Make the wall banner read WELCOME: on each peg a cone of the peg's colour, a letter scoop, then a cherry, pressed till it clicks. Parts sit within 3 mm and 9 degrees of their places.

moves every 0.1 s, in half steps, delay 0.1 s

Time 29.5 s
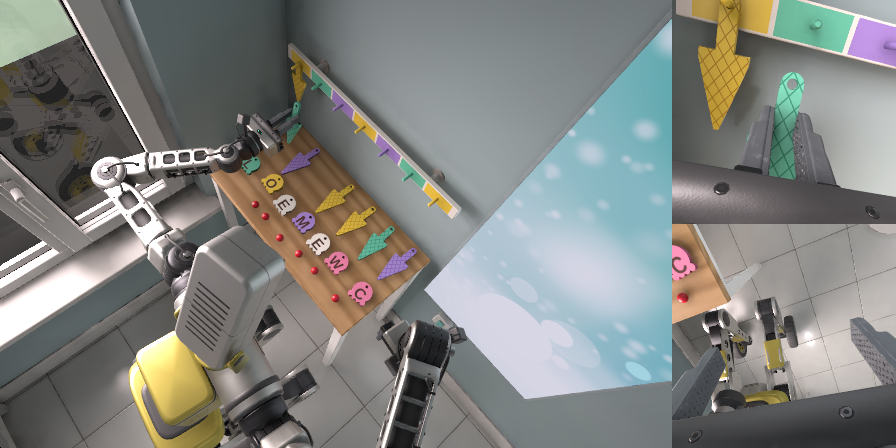C564 R552726280500600500555500416110e529693215 L494735443575488565565500424018e381745392

L529446508520500477500
L524470512510498490500
L513488510
L504496505
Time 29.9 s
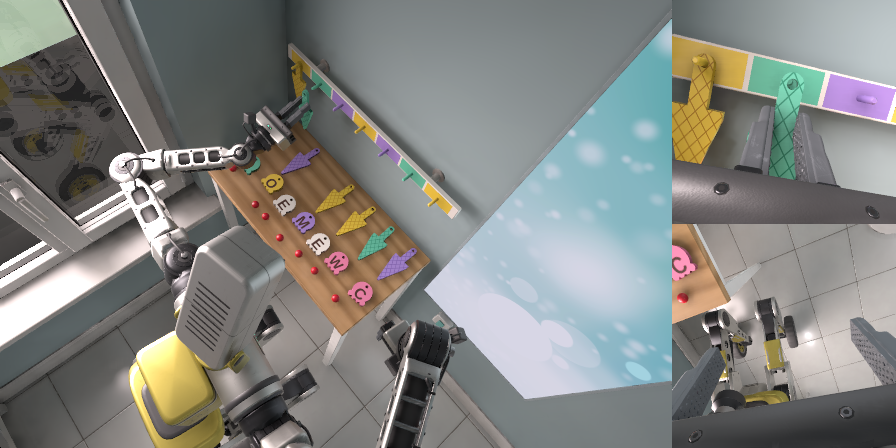C564 R552726280500600500555500416110e529693215 L500725445572469562565500424018e389749398

hold
L500500500
hold
L504500502
L508500507
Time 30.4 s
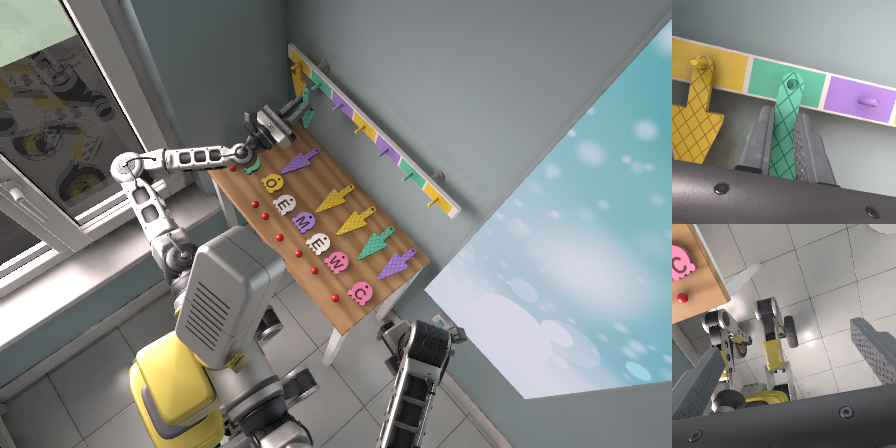C564 R552726280500600500555500416110e529693215 L500725445572469562565500424018e390750399

L509500508500502500500
L509500508
L509500508
L509500508
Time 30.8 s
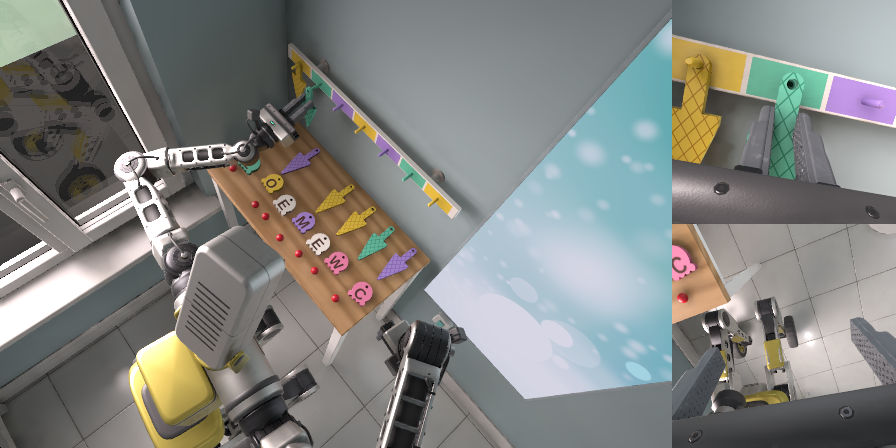C564 R552726280500600500555500416110e529693215 L502725447573469561565500424018e391750400

L508500507
L508500507
L509502508
L509502508
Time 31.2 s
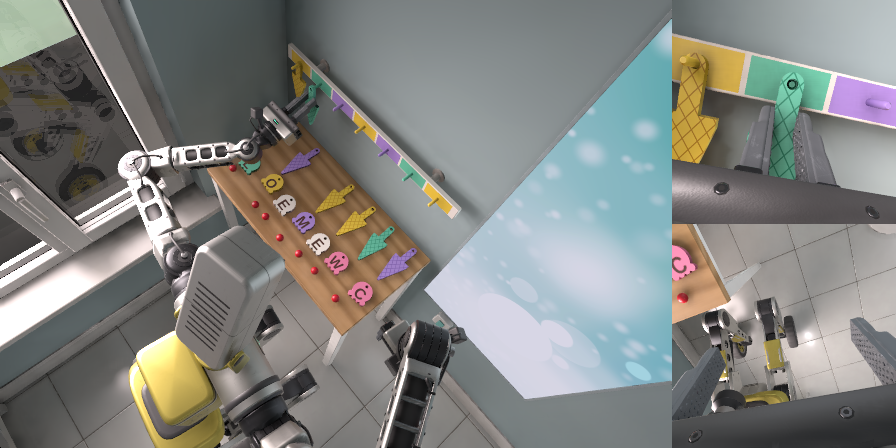C564 R552726280500600500555500416110e529693215 L504725448573469561565500424018e393751401

L509500508
L511500507
L508500507
L508500507
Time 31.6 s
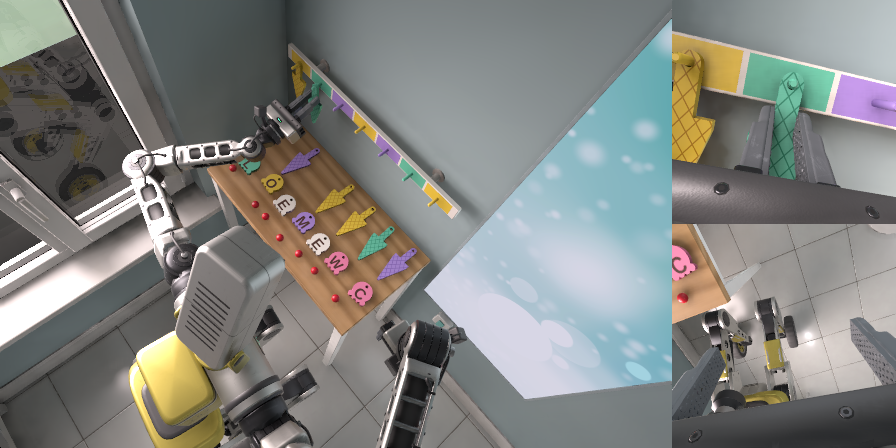C564 R552726280500600500555500416110e529693215 L506725450573469561565500424018e396751402

L509500508
L511500507
L509500508
L506500505
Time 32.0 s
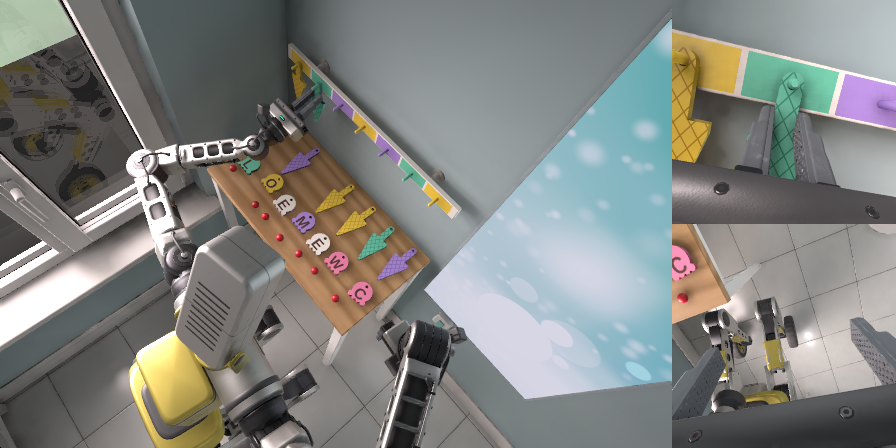C564 R552726280500600500555500416110e529693215 L508725452573469561565500424018e398752403

hold
L500500500
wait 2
L500500500500500500518
hold
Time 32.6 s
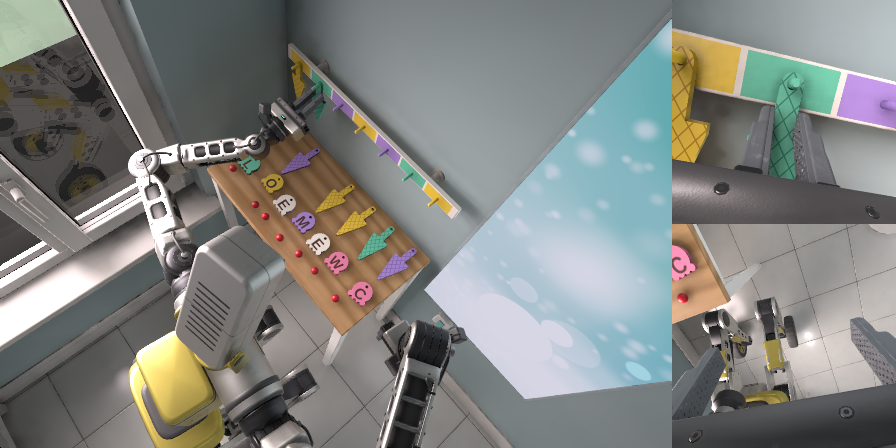C564 R552726280500600500555500416110e529693215 L508725452573469561565500424018e399752404

hold
hold
L491502492498500501500
L472504476496500505500
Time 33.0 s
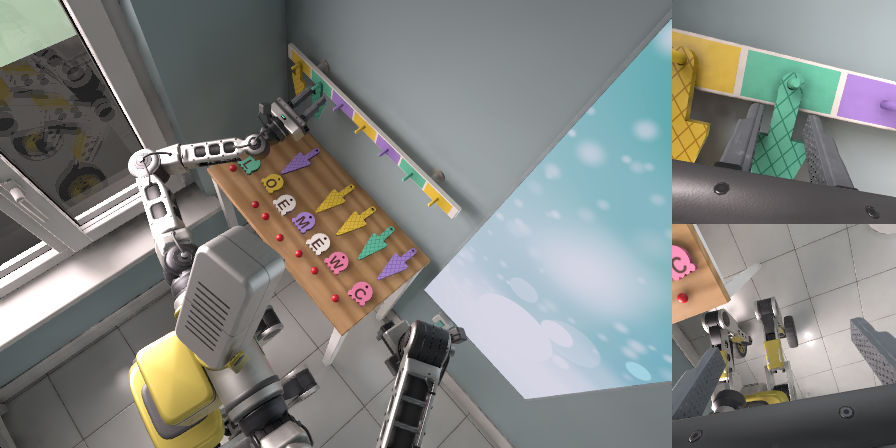C564 R552726280500600500555500416110e529693215 L508725452573469561565500424036e399752404

L455516464488500514500
L448534459478498527500
L451550460470500536500e443468456
L461568467466500541500
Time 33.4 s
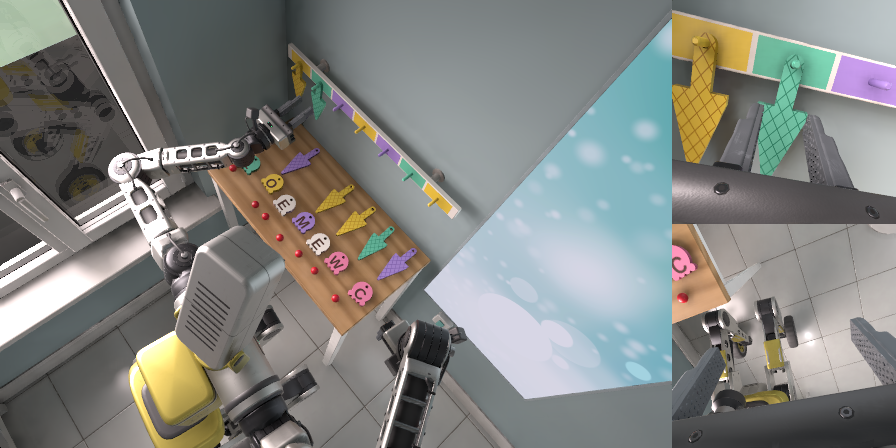C564 R552726280500600500555500416110e529693215 L499730444575487565565500424036e389749398

L474582477463500544500
L487588487460500546500
L495588494460500546500
L502588499460502546500
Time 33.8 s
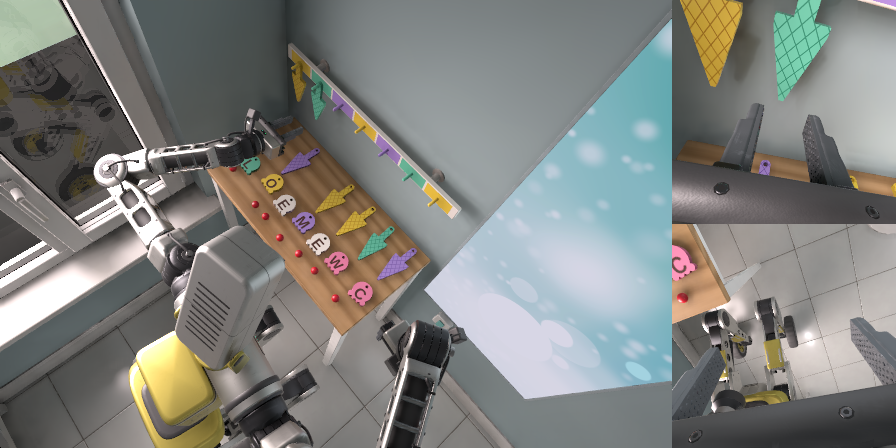C564 R552726280500600500555500416110e529693215 L494747440572529563565501424036e383744393

L505586504460502546500
L511584507460500546500
L513582510460500546500
L515580513460500546500
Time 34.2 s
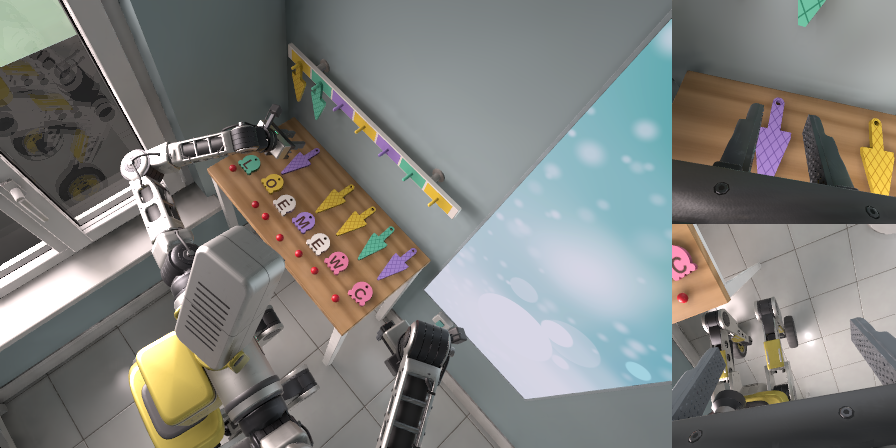C564 R552726280500600500555500416110e529693215 L495765441556568548564500424036e395750402

L518578517463498544500
L522572518468498540500e600522524
L521560517475500532500
L515540513483500521500
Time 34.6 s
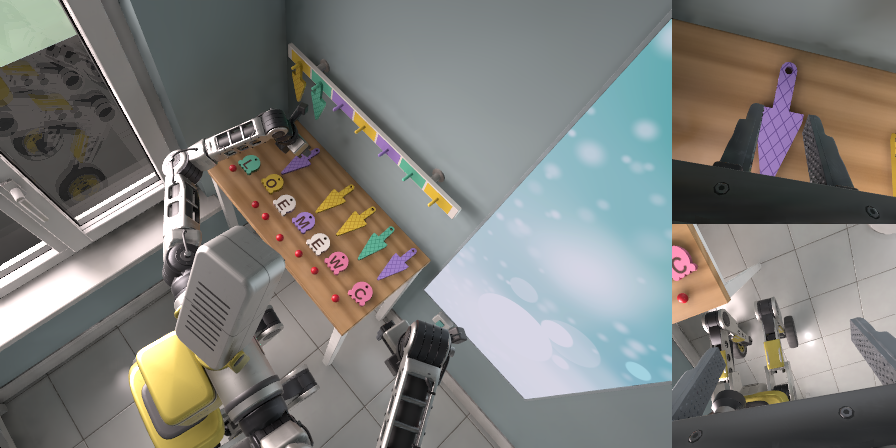C564 R552726280500600500555500416110e529693215 L500781445531591526564500423036e417760409

L510528510490498513500
hold
hold
hold
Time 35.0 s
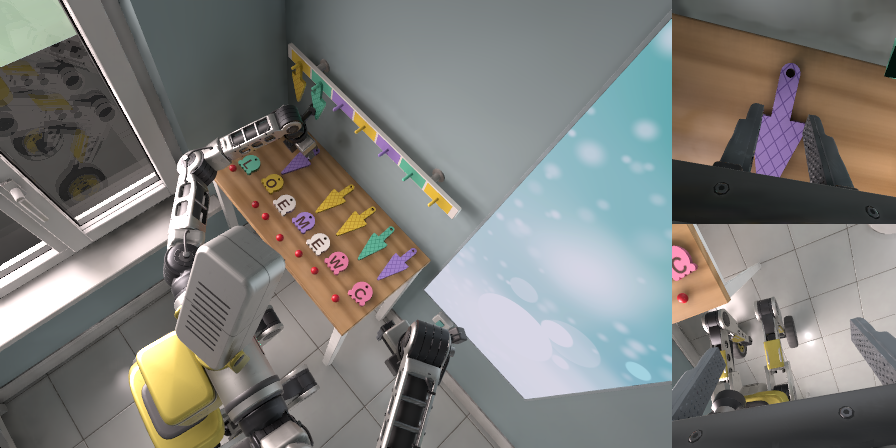C564 R552726280500600500555500416110e528693215 L502786446523595520565500424036e427761411

hold
L502512503
L506526505
L508534507
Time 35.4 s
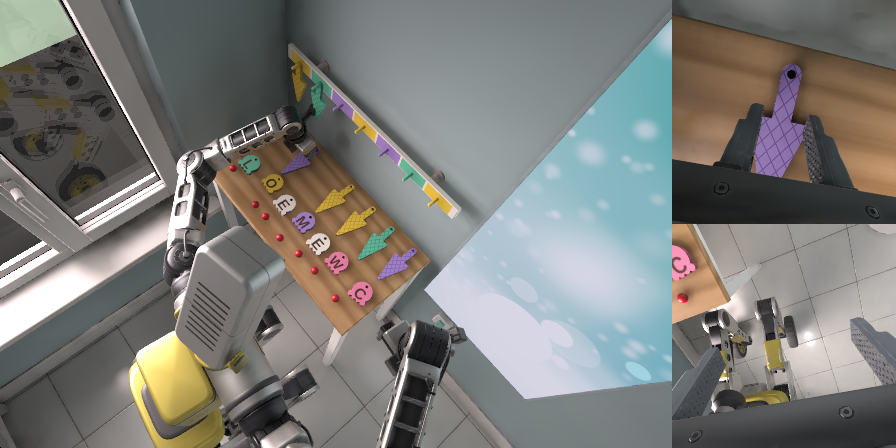C564 R552726280500600500555500416110e529693215 L502787447524595520565500424036e426761410

L508532507
L506524505
L505516504
hold
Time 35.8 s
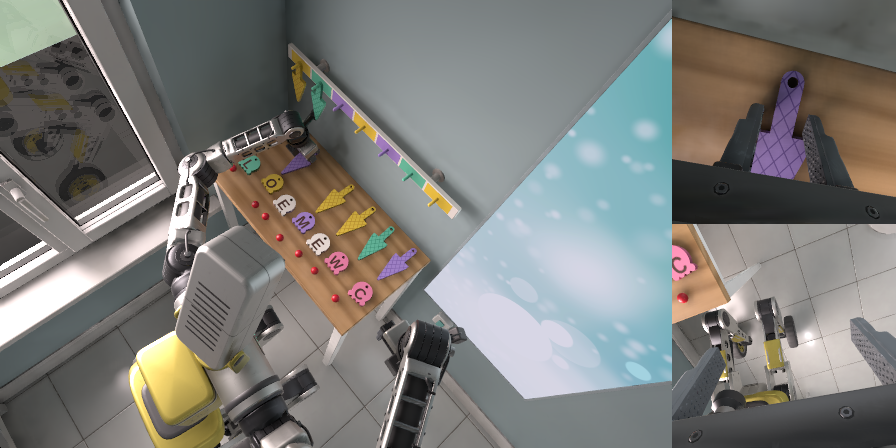C564 R552726280500600500555500416110e529693215 L503793448524595520565500424036e427763410

L500502500
hold
L500500500
L500500500500500500464
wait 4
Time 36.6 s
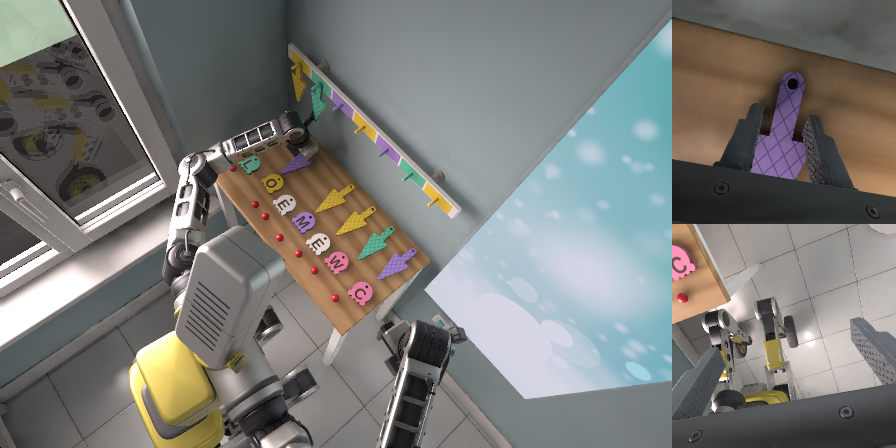C564 R552726280500600500555500416110e529693215 L503794448524595520565500424036e427763410

hold
hold
hold
L499496498
L494476495504500495500
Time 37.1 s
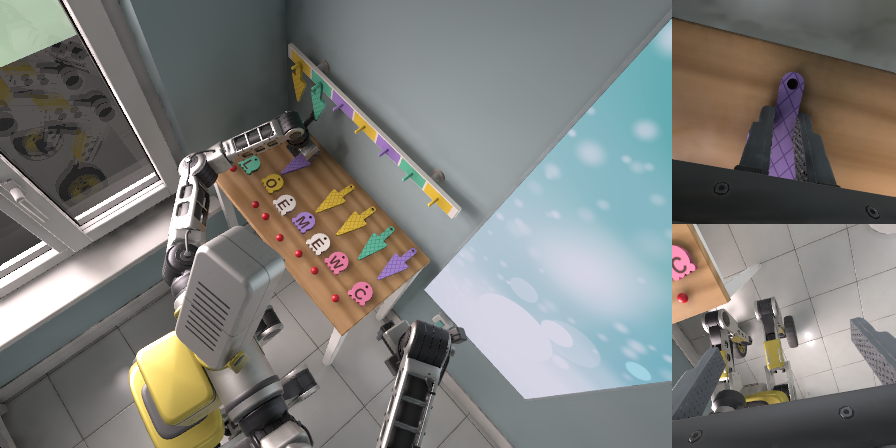C564 R552726280500600500555500416110e529693215 L503794448524595520565500424018e427763410

L487452487510500487500
L484432479522500476500
L485420471530500464500
L491418466537500456500
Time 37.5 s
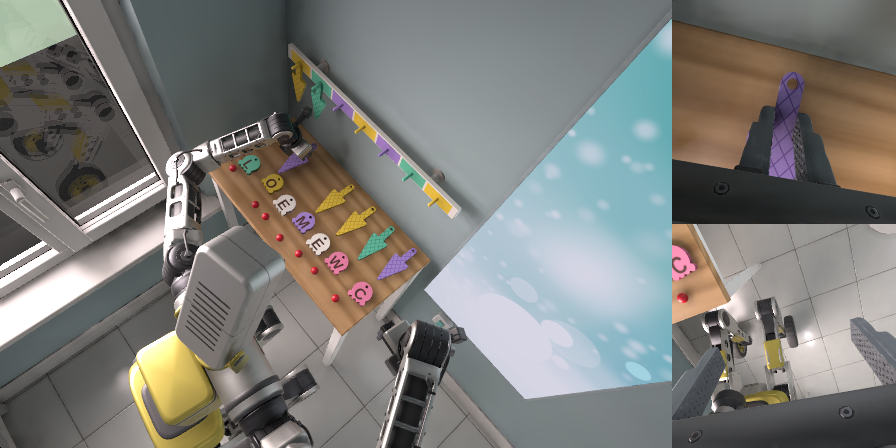C564 R552726280500600500555500416110e529693215 L501782445536588531565501424018e419761410

L499420466538500455500
L504422466538502455500
L508422468538502455500
L513422467539502452500
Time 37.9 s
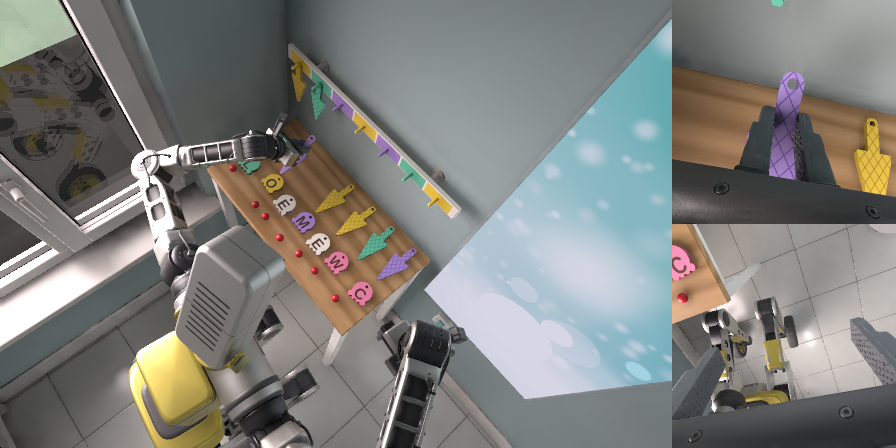C564 R552726280500600500555500416110e529693215 L500765438561559553565501424018e400754404

L517422469539500452500
L519422470538500455500
L524418472538502455500
L526412475539502452500
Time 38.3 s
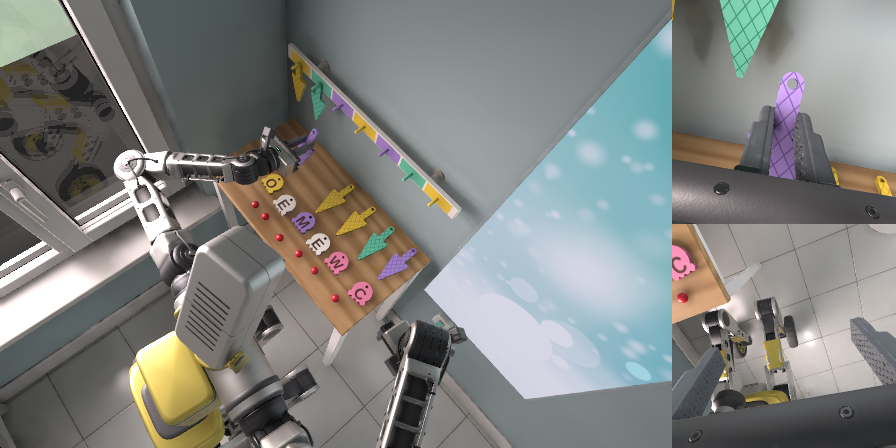C564 R552726280500600500555500416110e529693215 L504748431575519564565500424018e392749400

L530410480537500453500
L535414490535500460500
L535424503530500467500
L530448509518500478500e545528518
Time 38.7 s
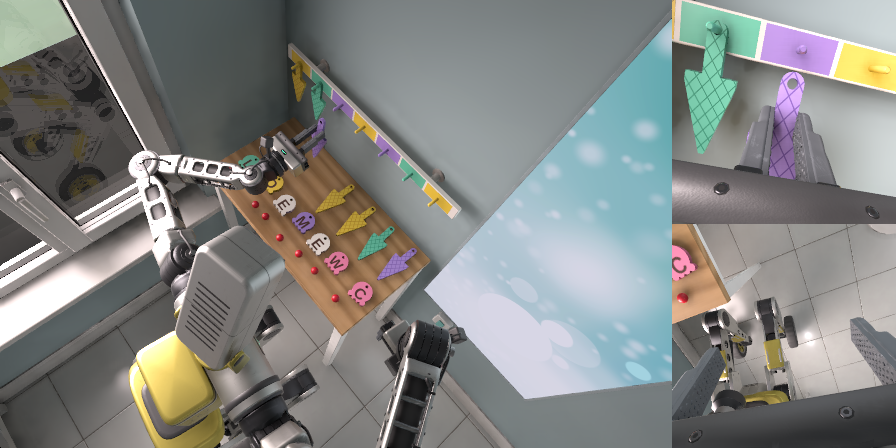C564 R552726280500600500555500416110e528693215 L511730428575478563564500424018e398754404

L523474513507498489500e533514513
L513490510503498498500e518506507
L504498505502500499500
hold
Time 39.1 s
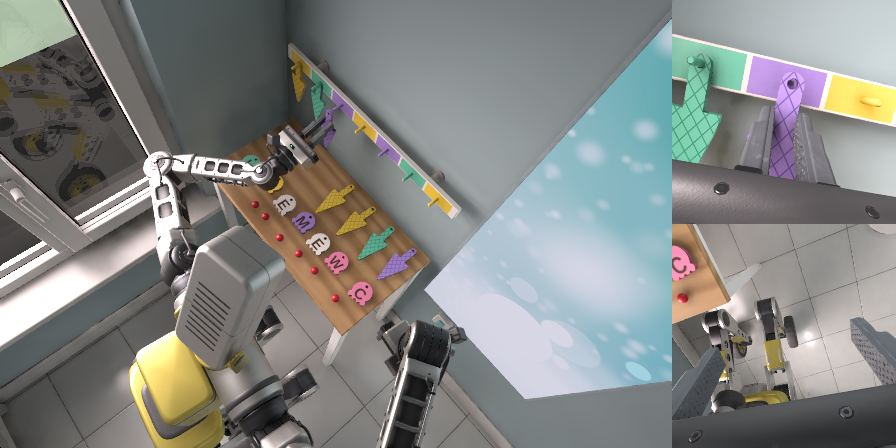C564 R552726280500600500555500416110e529693215 L515725430572469562565500424018e406758407

hold
L500500500
L504500502
L506500505
L509500508
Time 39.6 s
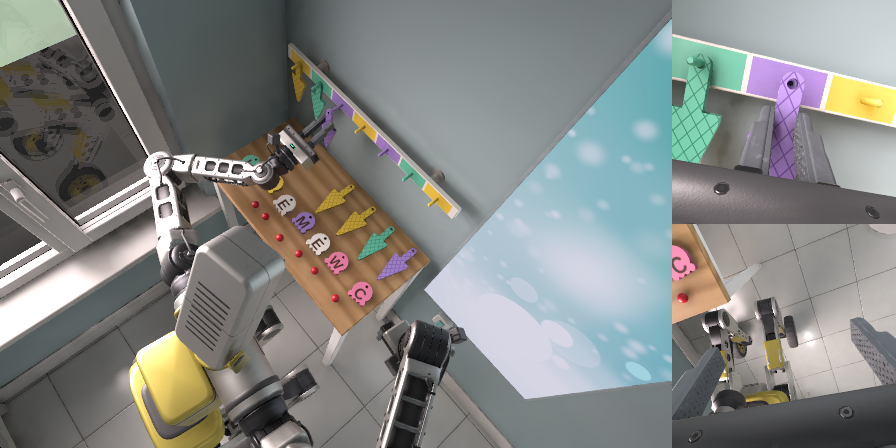C564 R552726280500600500555500416110e529693215 L516725430572469561565500424018e406758407

L509500508
L509500508
L508500507
L508500507
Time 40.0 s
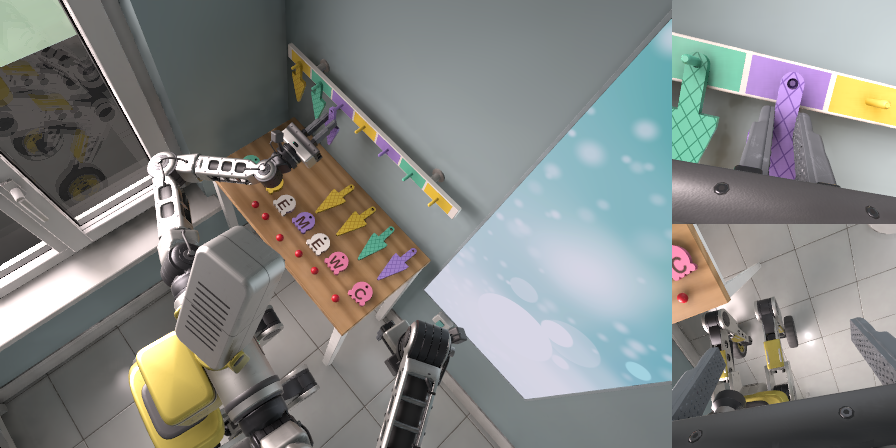C564 R552726280500600500555500416110e529693215 L517725432572469561565500424018e408759407

L509500508
L511500507
L511500507
L509500508
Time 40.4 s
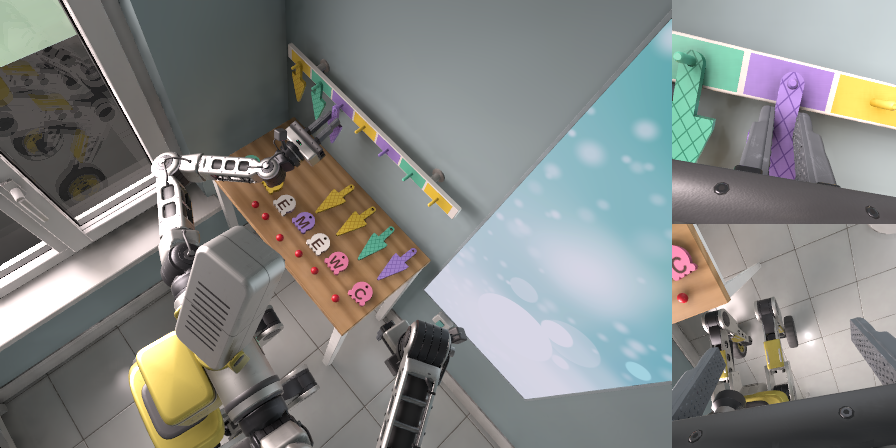C564 R552726280500600500555500416110e529693215 L519725433572469562565500424018e410761408

L509500508
L508500507
L508500507
L508500507
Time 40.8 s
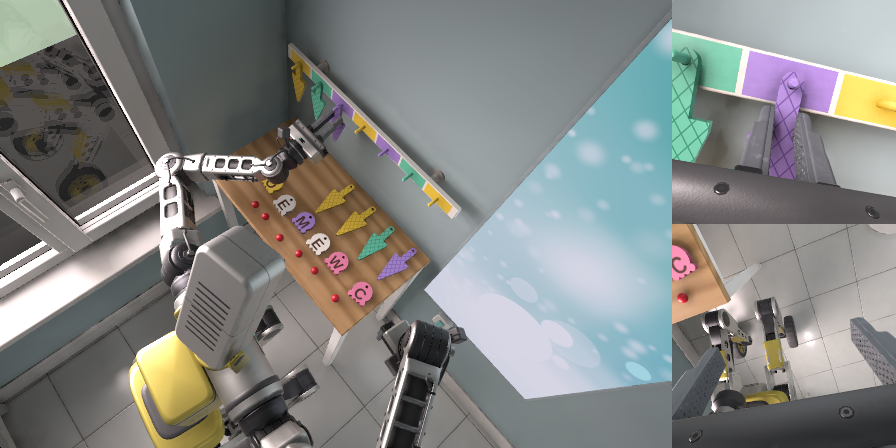C564 R552726280500600500555500416110e529693215 L521725435572469561565500424018e412761408

L506500505
hold
hold
L500500500500500500518
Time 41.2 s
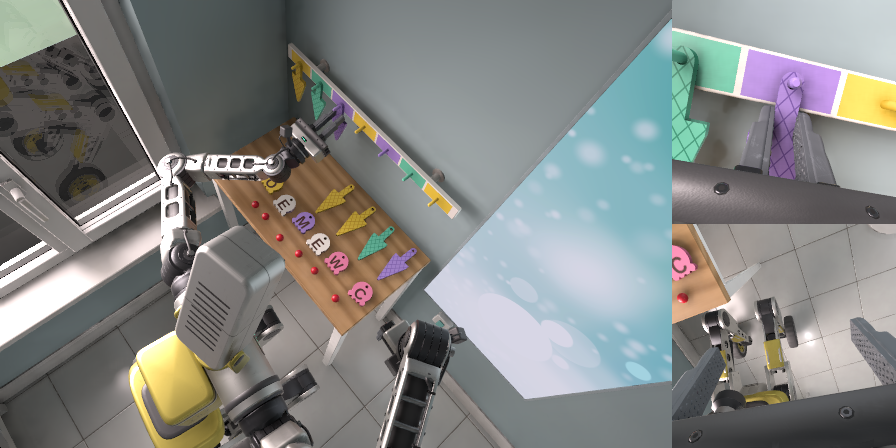C564 R552726280500600500555500416110e529693215 L522725436572469561565500424018e414762408

hold
hold
hold
hold
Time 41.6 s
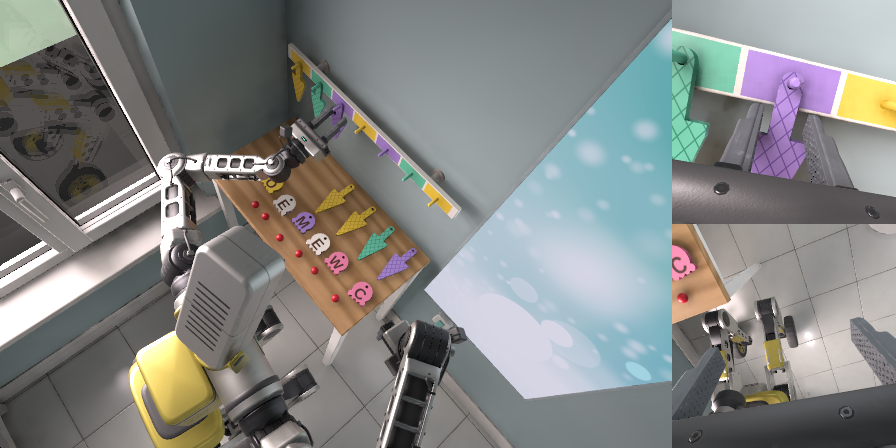C564 R552726280500600500555500416110e529693215 L522725436572469561565500424036e414762408

L487502490500500503500
L468506472495500506500
L454522454483500518500
L452544441472500532500
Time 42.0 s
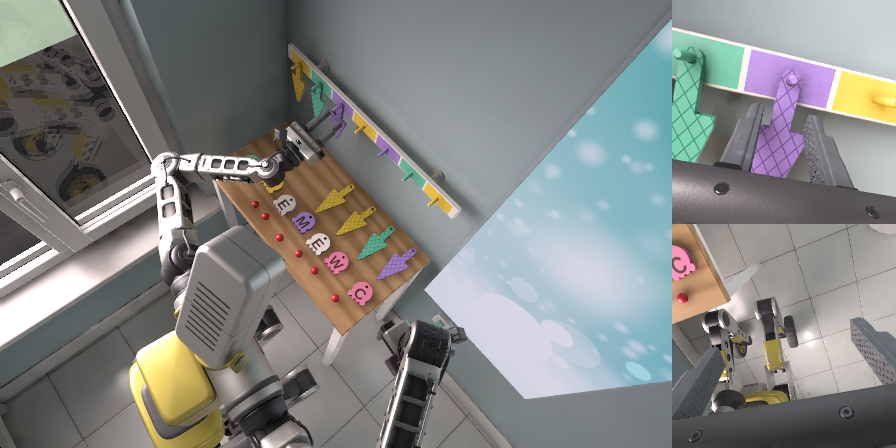C564 R552726280500600500555500416110e529693215 L518726432574474562565500424036e410760408

L466564440463500544500
L488578446460500549500
L507586454458500550500
L516586462458500550500
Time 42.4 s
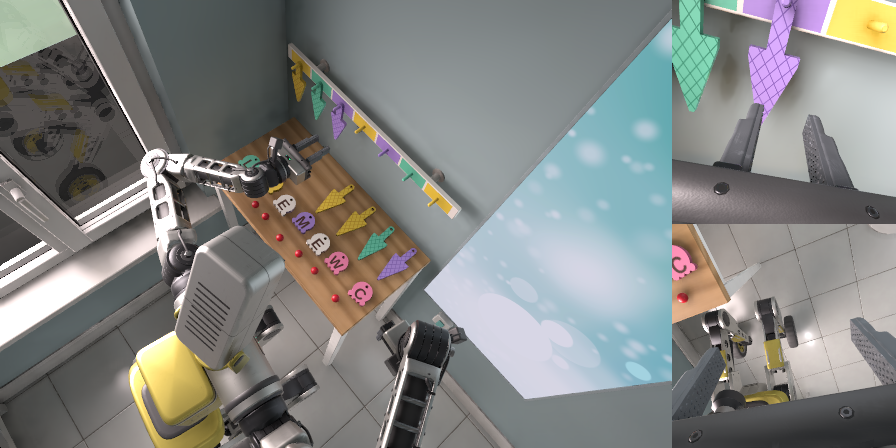C564 R552726280500600500555500416110e529693215 L512740420575515564565500424036e405755406

L523584467457500549500e582510520
L526582472457500549500e588504515
L528580478458500550500
L529580482458500550500
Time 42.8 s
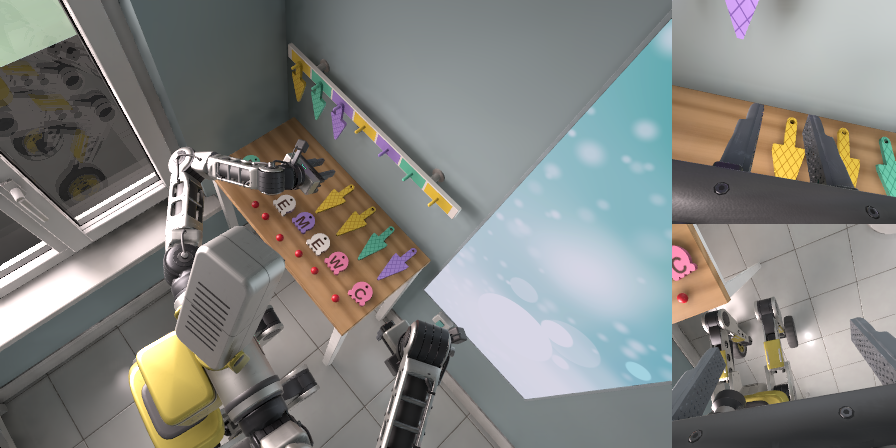C564 R552726280500600500555500416110e528693215 L517758413562559552565500424036e422758410

L533580490460500549500
L536578495458500548500
L535574503463500544500
L534570511467500539500
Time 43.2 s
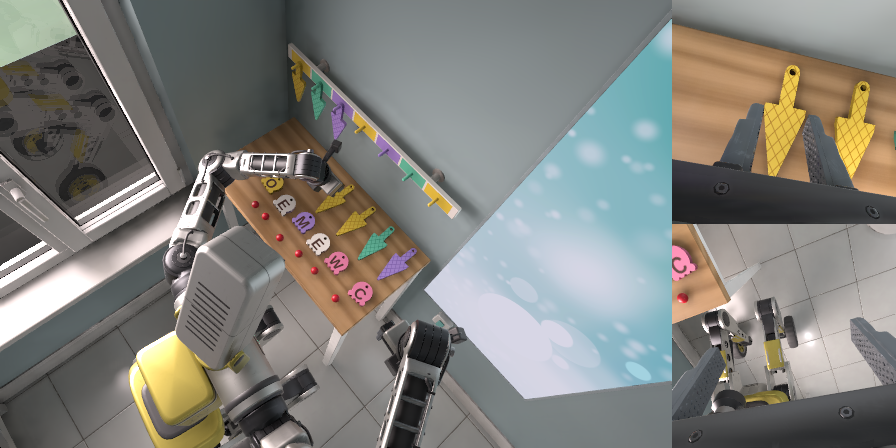C564 R552726280500600500555500416110e528693215 L525775411534589529564500424036e441759410

L527556515476500528500
L518536514485500517500
L509518508493500508500
hold
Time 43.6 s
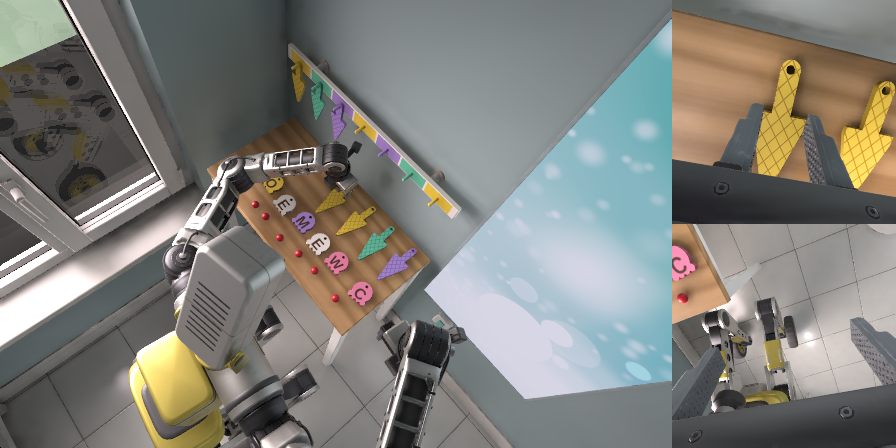C564 R552726280500600500555500416110e528693215 L530785414516598513564500423036e454760407

L501500502500498500500
hold
hold
L501508502
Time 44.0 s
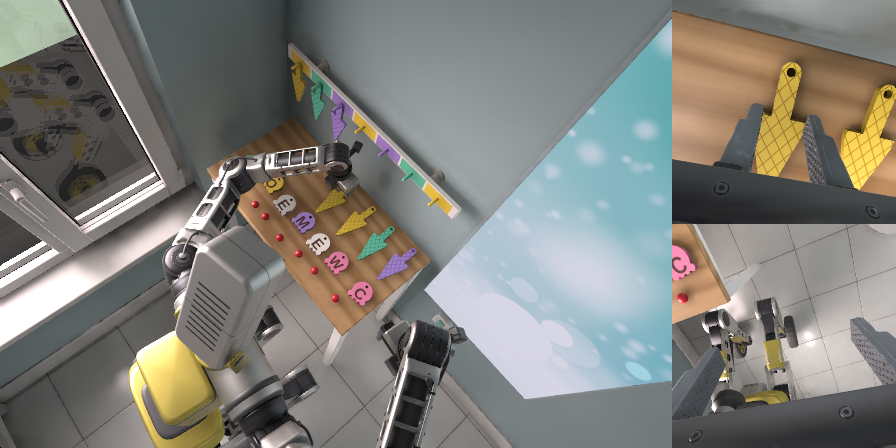C564 R552726280500600500555500416110e528693215 L530786414516598513565500424036e455760407

L502520503
L504530505
L505534504
L505530504
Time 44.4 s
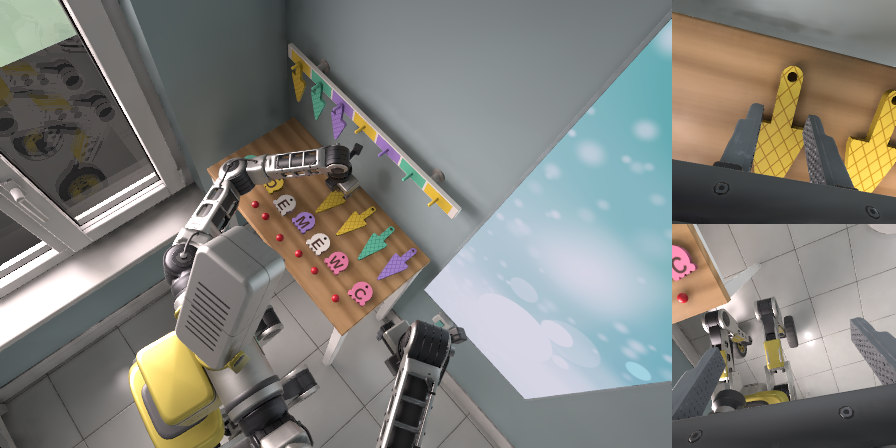C564 R552726280500600500555500416110e528693215 L531790415516598513565500424036e455762407

L502520503
L501510502
L500504500
hold
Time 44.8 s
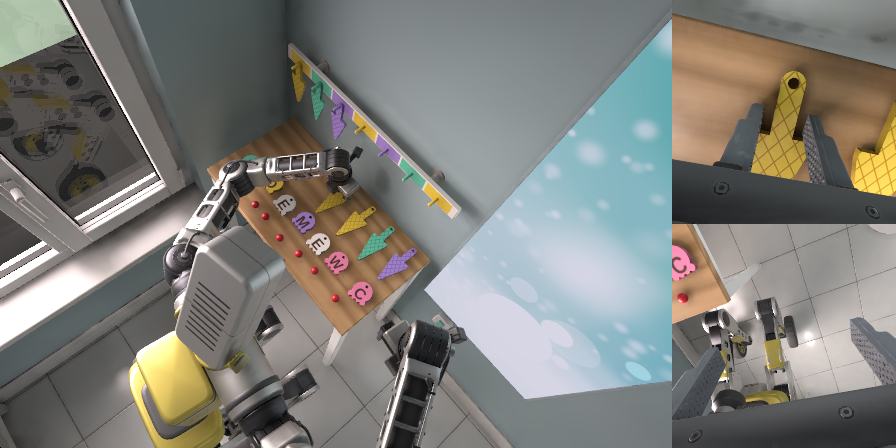C564 R552726280500600500555500416110e528693215 L531794415516598513565500424036e454764406

hold
L500500500500500500464
hold
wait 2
L499496498502500499500
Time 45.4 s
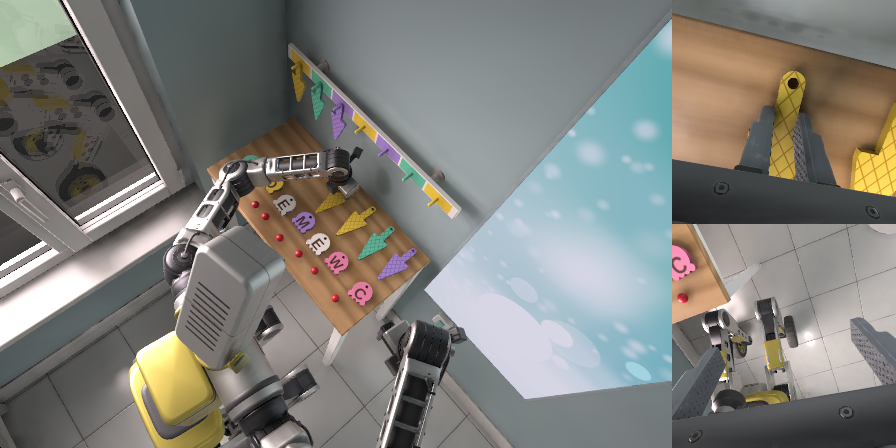C564 R552726280500600500555500416110e528693215 L531794415516598513565500424018e454764406

L492476493505500494500
L486452488510500487500
L481432485523500474500e451482515
L478422482532500463500
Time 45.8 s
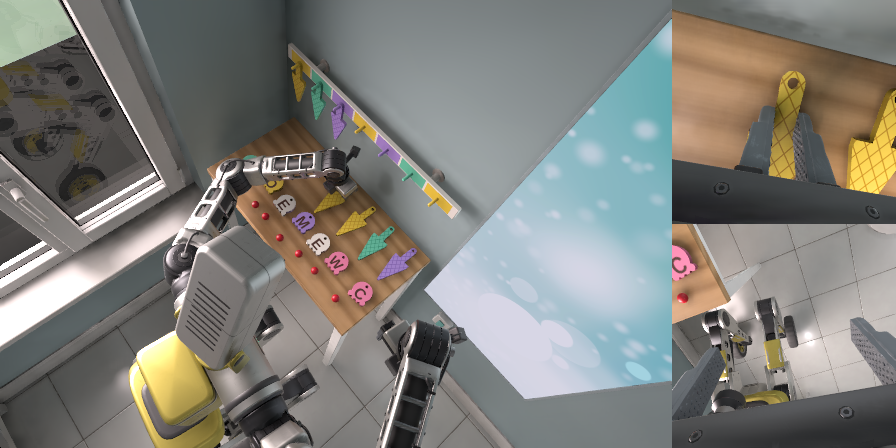C564 R552726280500600500555500416110e528693215 L530789414521596517565500424018e451763407

L479422483537500456500
L483424485538500455500
L487424487538500455500
L490422490538500455500
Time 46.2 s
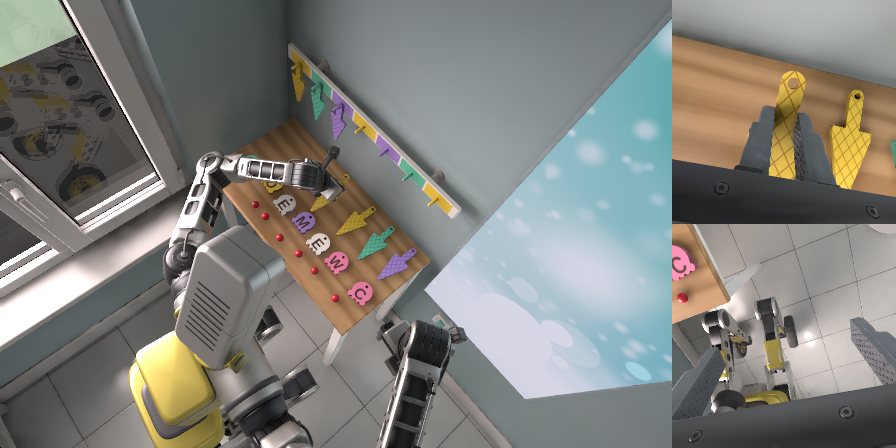C564 R552726280500600500555500416110e529693215 L525772410548578541565500424018e438761410

L492422493538500455500
L494420495538502455500
L498418497538502455500
L500414500538500455500
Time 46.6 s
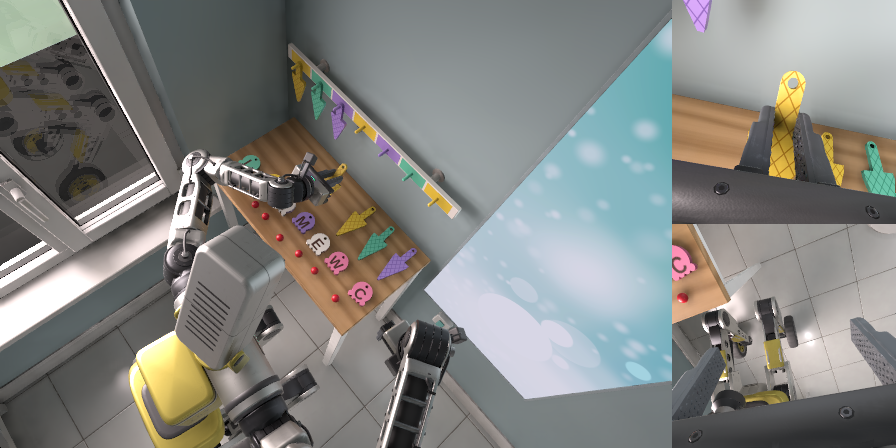C564 R552726280500600500555500416110e529693215 L523755408569543558565500424018e429760411

L505410504537500453500e486502498
L509408508538500455500e492502499
L517414515535500460500e504508499
L522428518528500468500e514508499
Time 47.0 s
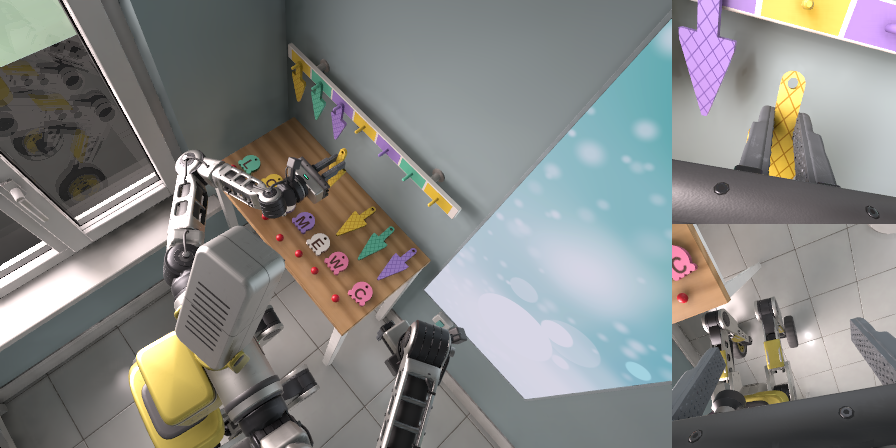C564 R552726280500600500555500416110e529693215 L524736409576501565565500424018e426761410

L523454520517500479500e513506500
L519476518508500491500
L511492511
hold
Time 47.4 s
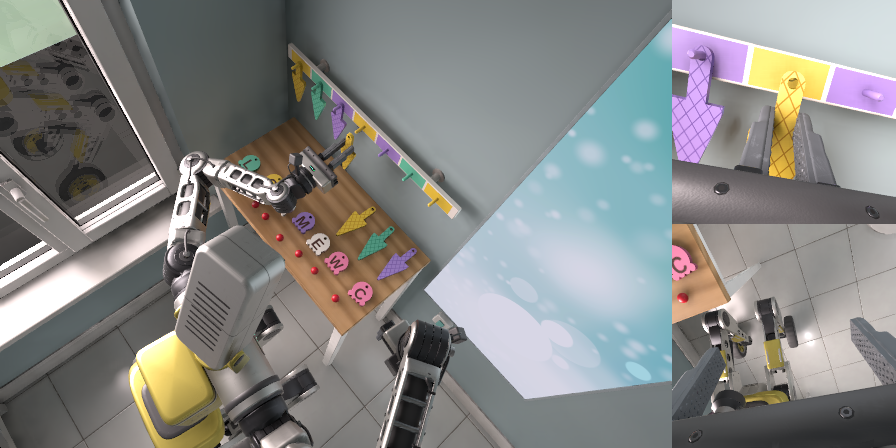C564 R552726280500600500555500416110e529693215 L529725413575480563565500424018e428762410

hold
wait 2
L500500500
L502500503
L506500505
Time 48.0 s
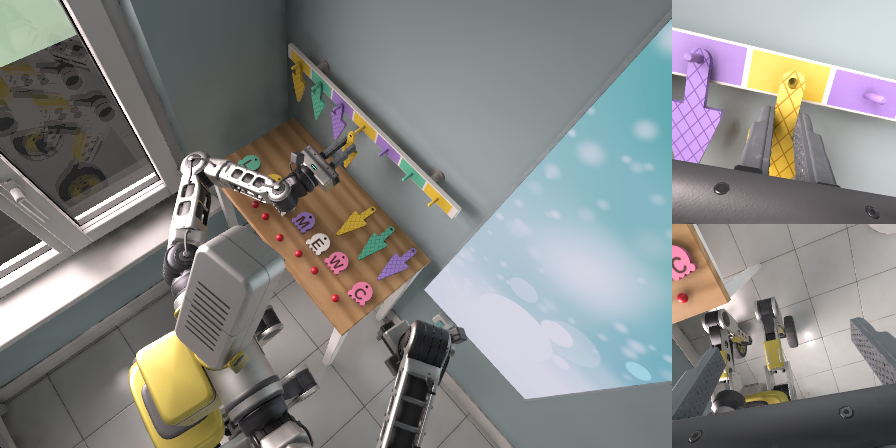C564 R552726280500600500555500416110e529693215 L529725413575479563565500424018e429762410

L508500507
L509500508
L509500508
L511500507
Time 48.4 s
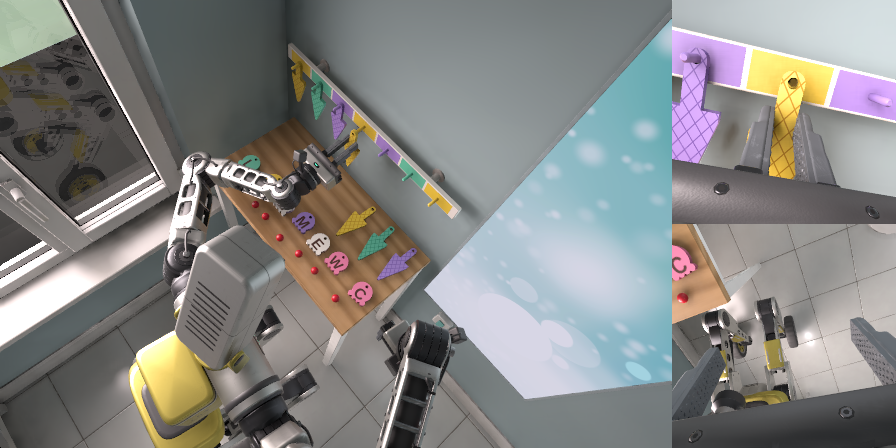C564 R552726280500600500555500416110e529693215 L531725415575479563565500424018e430762410

L511500507
L509500508
L508500507
L508500507
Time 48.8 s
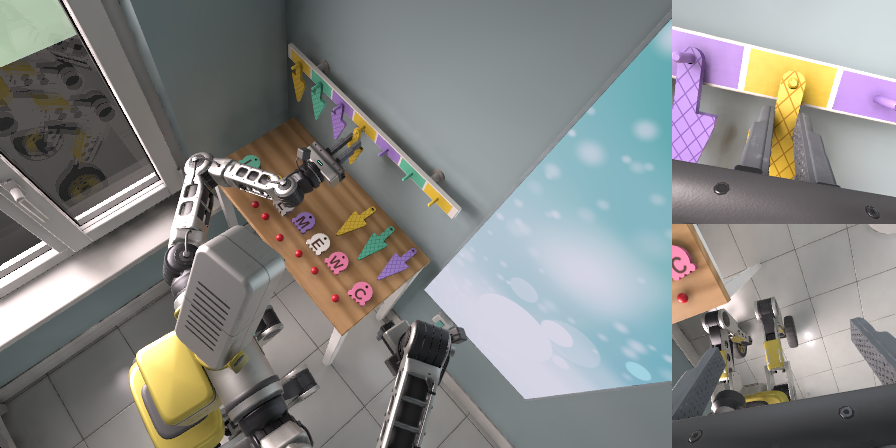C564 R552726280500600500555500416110e529693215 L533725417575479563565500424018e431763410

L509500508
L509500508
L508500507
L508500507
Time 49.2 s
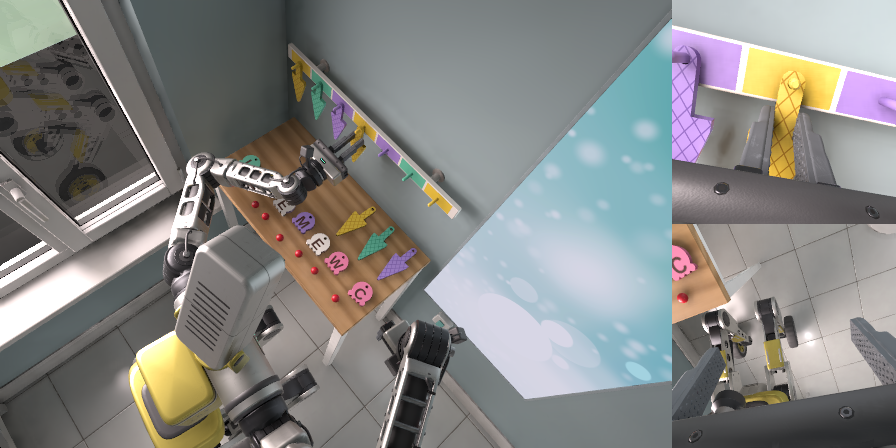C564 R552726280500600500555500416110e529693215 L535725418575479563565500424018e432763410

L511500507
hold
hold
hold
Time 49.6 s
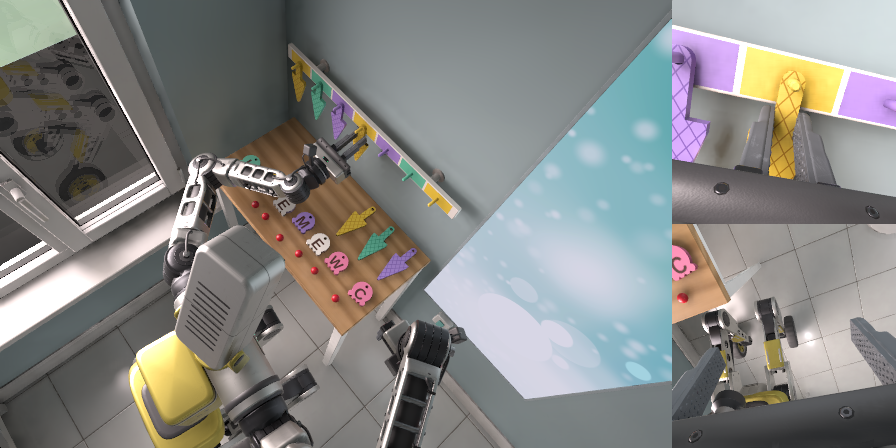C564 R552726280500600500555500416110e529693215 L536725419575479563565500424018e434763410

L501502502500500500518
hold
L500500500
hold
L494500495
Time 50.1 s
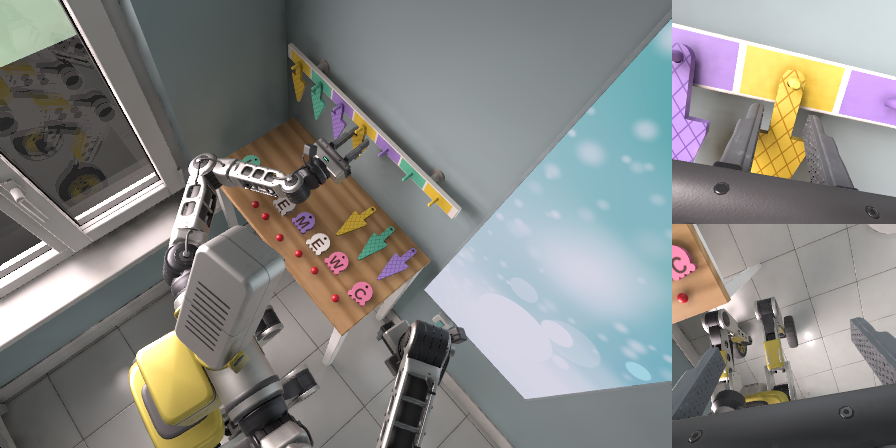C564 R552726280500600500555500416110e529693215 L537725419575479563565500424036e434763410

L476504478
L463512453496500505500
L468532423483500518500e510488503
L488552406473500531500e551484501
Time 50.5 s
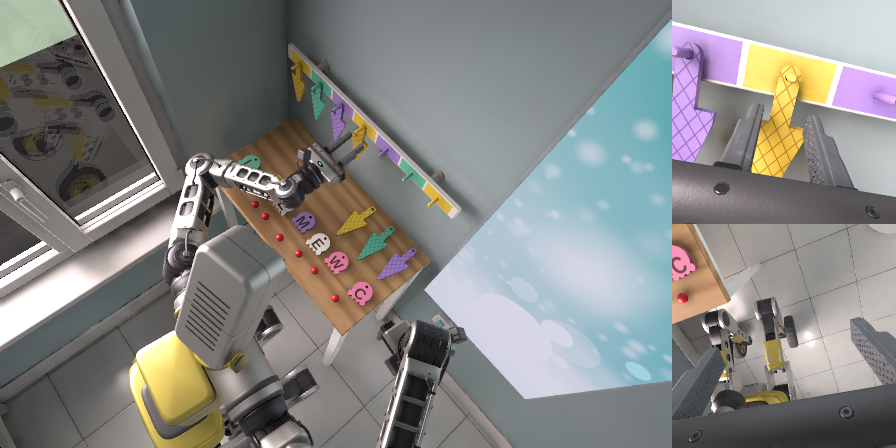C564 R552726280500600500555500416110e529693215 L532726414575481563565501424036e431763410

L516564404468500537500
L538568409468500540500
L549568416465500543500
L553566421463500544500
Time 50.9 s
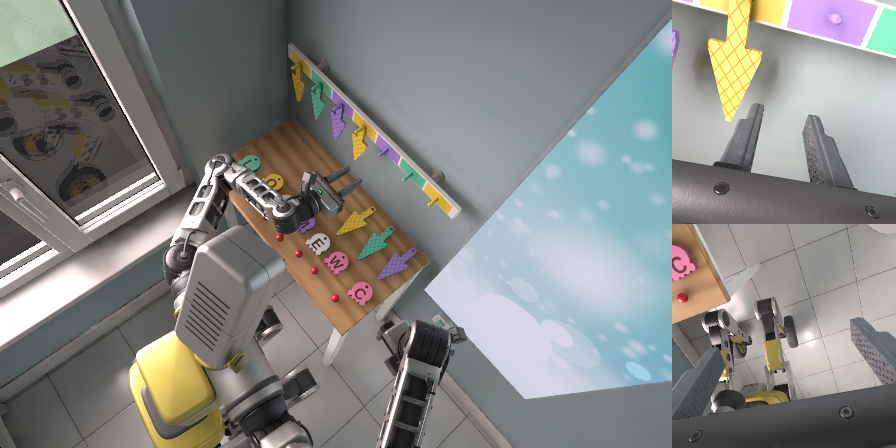C564 R552726280500600500555500416110e529693215 L534739395576514564564500423036e449761408

L556564426463500544500e609486451
L557564430463500544500e588476454
L557562433463502544500e569460459
L559562436465502543500e561450458
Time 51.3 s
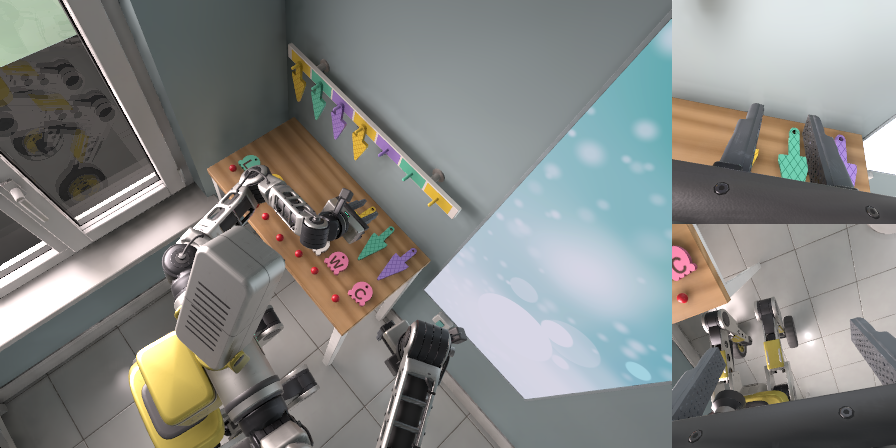C564 R552726280500600500555500416110e528693215 L546753379564554555564500424036e472758399

Re501498502 L562564439465500543500e556448454
L565568444463500541500e555454447
L569570452465502540500e555474440
L570570463467502536500e556498431
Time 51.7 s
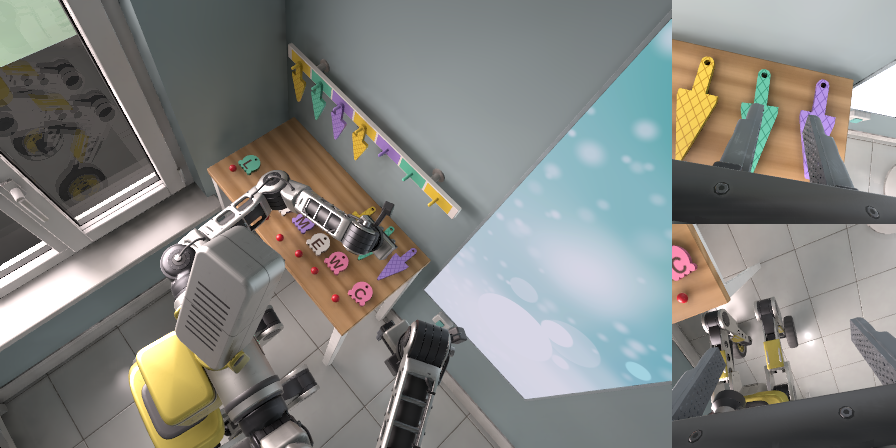C564 R552726280500600500555500416110e528693215 L559767366542583536564501423036e485748388

L564568481472502529500e550512434
L556564497478500524500e544510433
L539550508485500517500
L523536510490502510500
